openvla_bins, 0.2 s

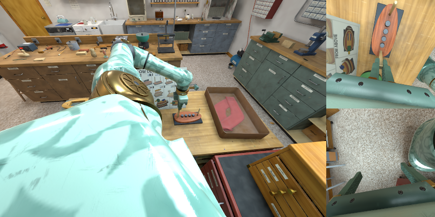R 105 799 294, -25 87 42, -25 -48 84, 110. L 104 -10 688, 0 67 75, 9 74 -66, 9. Base. Head 69 48. Camera 1484, 0 -66 -75

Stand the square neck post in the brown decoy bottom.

128 128 128 128 128 128 255 128 128 128 128 128 128 55 128 128 128 128 128
